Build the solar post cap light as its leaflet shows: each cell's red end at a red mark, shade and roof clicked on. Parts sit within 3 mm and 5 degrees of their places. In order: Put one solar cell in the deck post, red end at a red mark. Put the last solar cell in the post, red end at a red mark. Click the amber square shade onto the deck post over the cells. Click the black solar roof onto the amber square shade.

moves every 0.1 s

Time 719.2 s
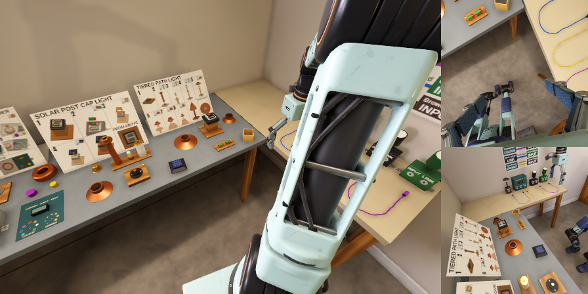C545 R559617367500600500594500533138e533509292

hold
B504499500
B514498500
B527496500
B539494500
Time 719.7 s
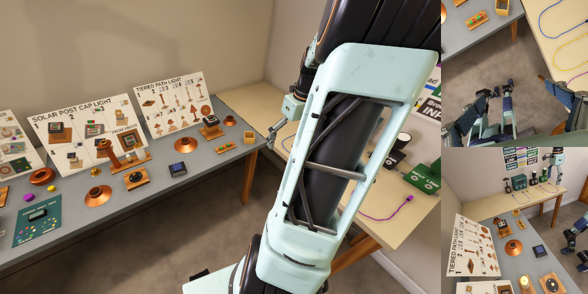C545 R559617367500600500594500533138e534509290

B550492500
B557492500
B560491500
B561491499
B557491499
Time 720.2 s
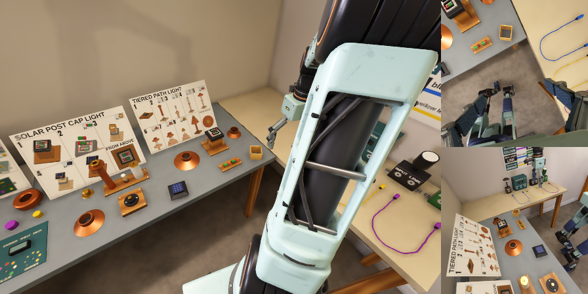C545 R559617367500600500594500533138e534509289

B552492500
B542494500
B531495500
B518497500
hold
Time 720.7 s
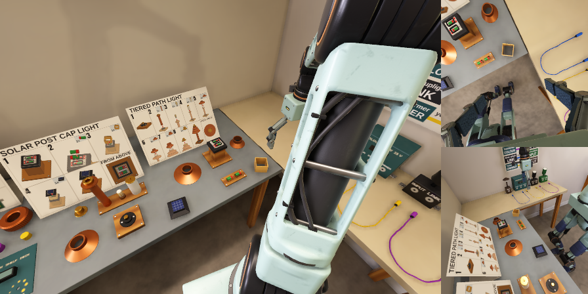C546 R559617367500600499594500533138e533509291

hold
R493505502500514500481 B500500500
R486513507500528500462
R477521511500537500500
R472525512500541500460
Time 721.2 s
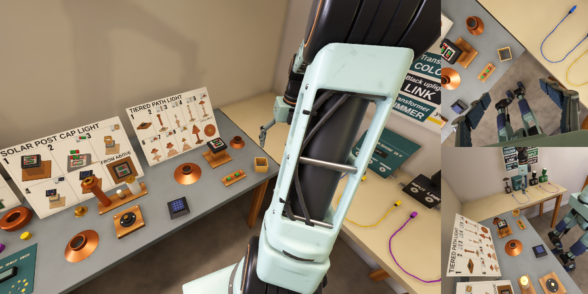C545 R552624370500600499600500491114e532510295

R469527513500545500460
R468529514500549500460
R468528514501551500469
R469527513501552500465
R468528513500555500500
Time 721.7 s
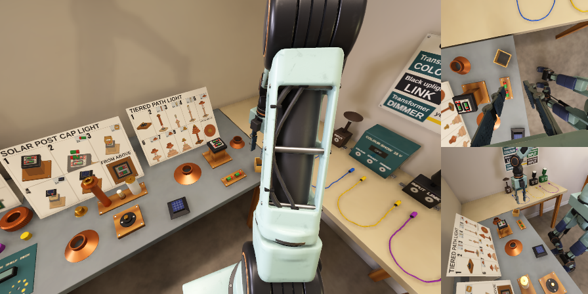C545 R535639377500600499551499414042e523515307

R468528514500555500486
R470530513501554500500
R474531512501552500500
R479535510501550500500
R484539507501547500500
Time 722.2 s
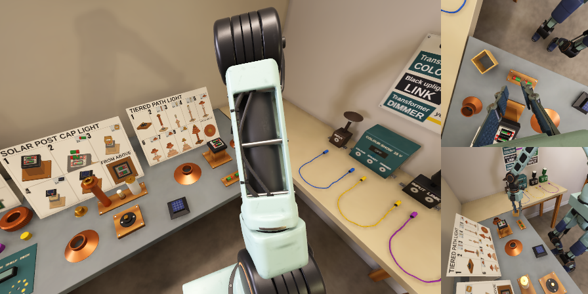C545 R521657383500600499457500410035e509525319

R490538504500544500500
R495534502500539501500
R498526501501530501500
R500517500501520500500
R500508500501510500500
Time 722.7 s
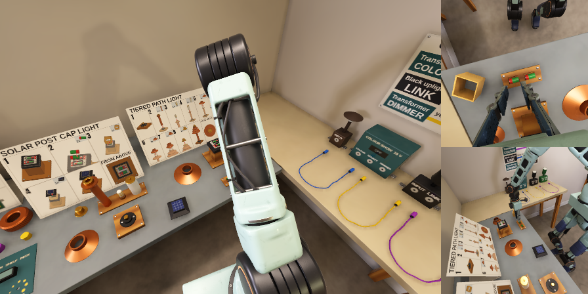C545 R519671384500600500415500447034e501536328

R500502500
R500500499500500500500
hold
hold
hold
R502505497
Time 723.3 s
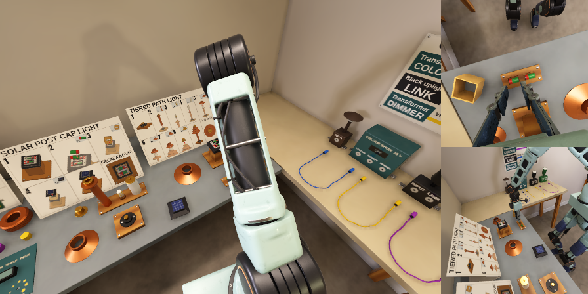C545 R519672384500600500415500448035e501536328

R503511494500499500500
R503514493
R502514495
R502511497
R500508499
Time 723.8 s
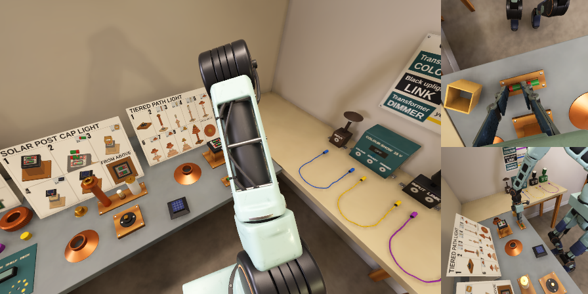C545 R520678381500600500415500447035e502538330

hold
hold
R500500500500500501490
hold
hold
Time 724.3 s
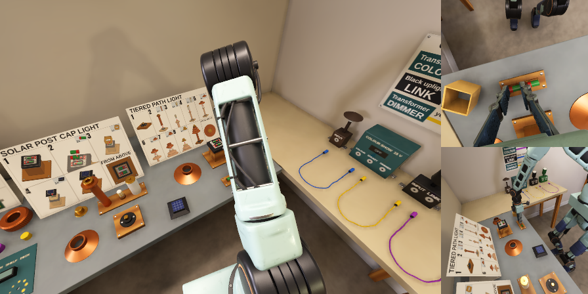C545 R520679381499600500415499447028e503539331

hold
hold
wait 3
R500493500
R500486500500497500500
R500480500500486499500
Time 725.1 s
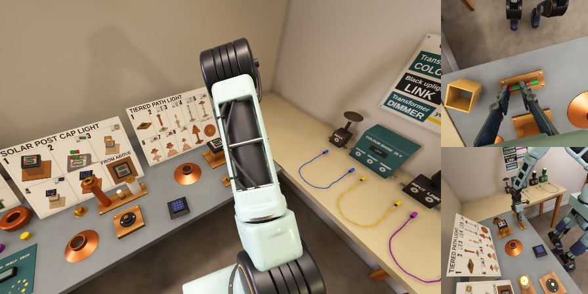C545 R520676381499600500416499446028e503537329

R500476500500475499500
R500473500500467500500
R500471500500461500500
R500470501500457500500
R497471503500455500500
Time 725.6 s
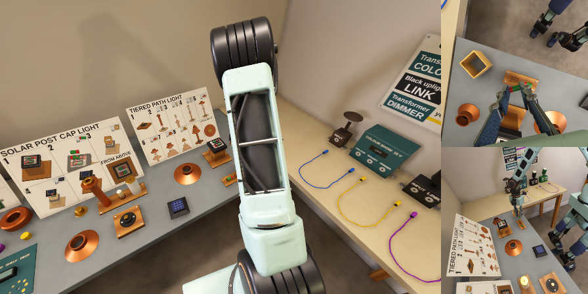C545 R520661382500600500466500406028e508527322

R494473508500453500500
R490475512500450500500
R485481517500449500500
R483487520500449499500e511503505
R481492522500449499500e510507510
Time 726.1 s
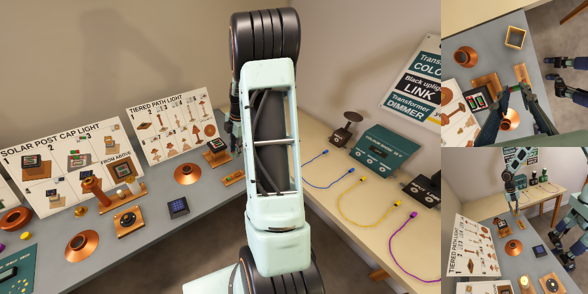C545 R513649389500600500556500417028e515524320

R481496523500449500500e508510512
R480498523501449501500
R480498523501451501500
R480498523501454500500
R481499523500457500500
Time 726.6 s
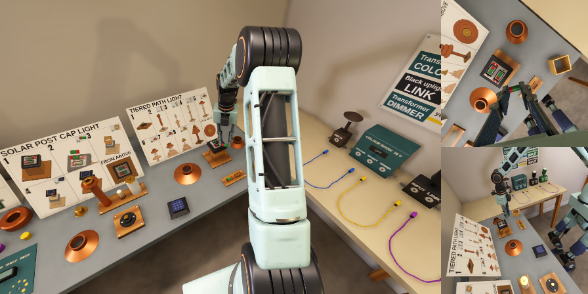C545 R502648401500600500600500496028e518532327

R482501521500460500500
R484503518501463500500
R489505512501473500500
R495506506500483500500
R498505502501491500500
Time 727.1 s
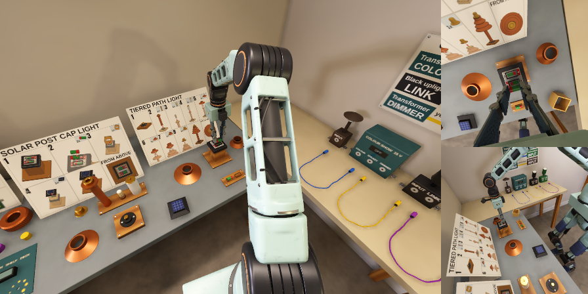C545 R495650409500600500586500552028e518540334

R500504501
R500501500
hold
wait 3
R500501500
R500503501499501501500
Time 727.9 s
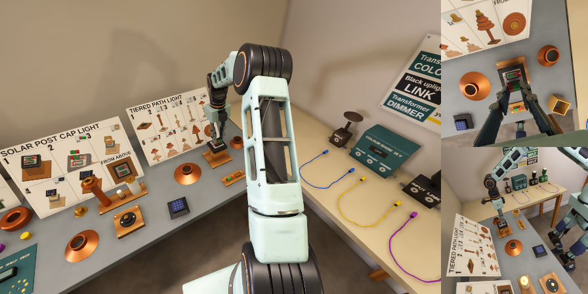C545 R495651409500600501584499554028e518540334

R499504501
R499505501500501500500
R499505500
R500505500
R500504501
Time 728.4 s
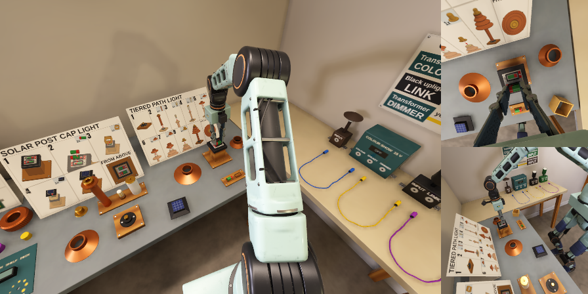C545 R495653410500600500585500553028e518541335

R500504501
R500504500
R501503500
hold
R500501500
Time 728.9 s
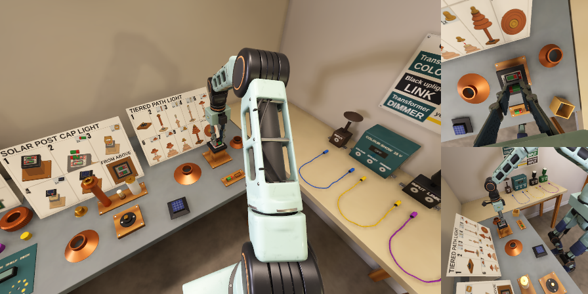C545 R495655410500600500585500553028e518542336

hold
hold
R500500500500500500510
R500500500500500500506
hold
hold
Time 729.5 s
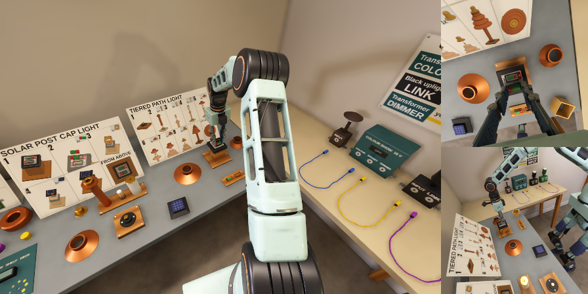C545 R495655410500600500585500553034e518542336

hold
hold
R500490500
R501482497
R506483486
R512491472
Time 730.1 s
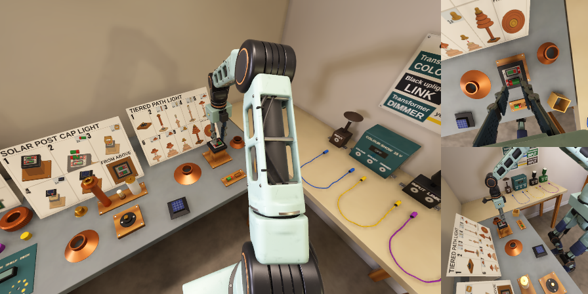C545 R497649406500600500585500552034e519538332

R516498461
R518504456
R519508454
R519512454499499500500
R516521461
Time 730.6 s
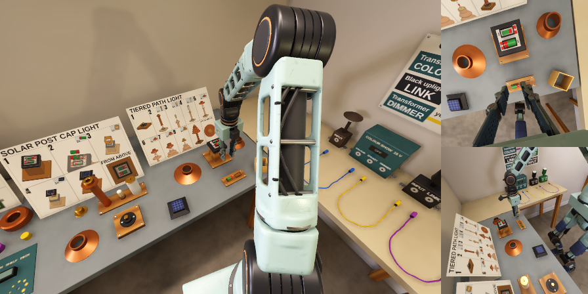C545 R507653382499600501585500553034e524524320

R513532469
R508538481
R504537492
R501531498
R500520500
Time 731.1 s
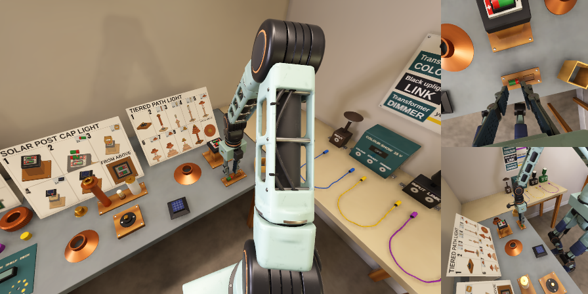C545 R510671375499600500585501553034e525529324

R500509500
R500503500
hold
hold
hold
R499505501
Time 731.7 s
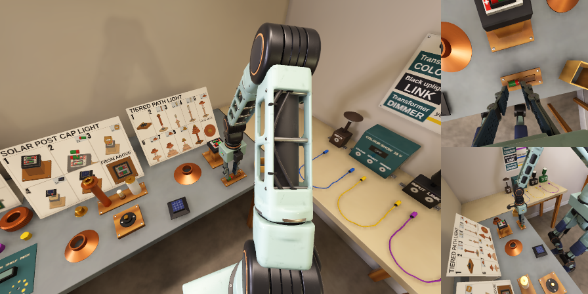C545 R510673375500600500585500553034e524530326

R498510501
R498513501
R499513501
R499510500
R500506500
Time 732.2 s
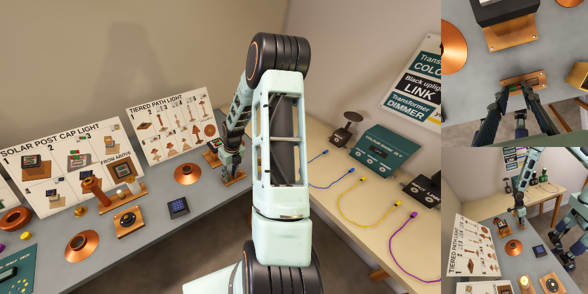C545 R509679375500600500585500553034e523534330

R500503500
hold
hold
R500500499500499500491
hold
R500500500
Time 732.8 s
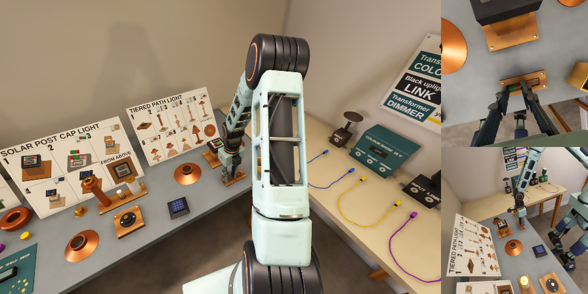C545 R509680375500600500584500554028e523535330

hold
hold
R500500500500500500496
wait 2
R500493500
R500485500
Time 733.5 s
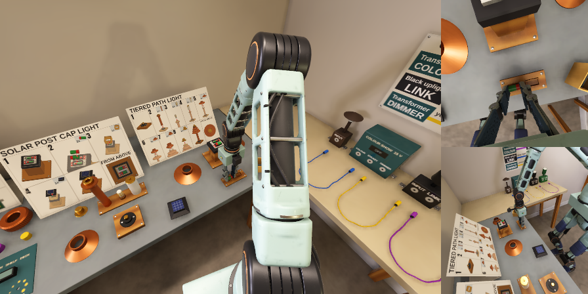C545 R509678375500600500584500554028e523534329

R500473500
R500462500
R499454502
R497452507
R492459519500501500500
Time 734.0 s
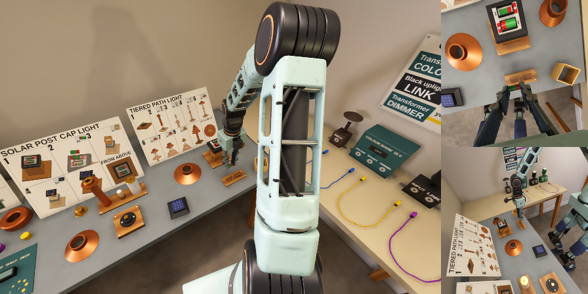C545 R508655378500600501584500554028e525523318

R486469531
R482481541
R481492546499500500500e495523526
R480497548
R480498547
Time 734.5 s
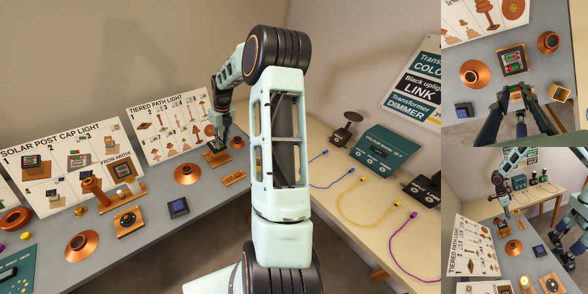C545 R498648400500600499585501553028e521531327

R481500543
R484503537
R489507526
R494509516501501501500
R498507507
